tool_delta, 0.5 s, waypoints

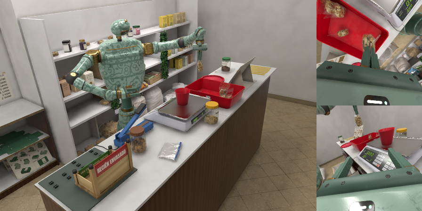R -207 734 1747, 96 3 29, 29 -1 -96, 100. L 310 571 1987, 2 100 -1, -92 2 38, 2. Base. Camera 942, -2 44 90, 100 5 0

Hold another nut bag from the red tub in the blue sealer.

R500500500 L647636497499500469499
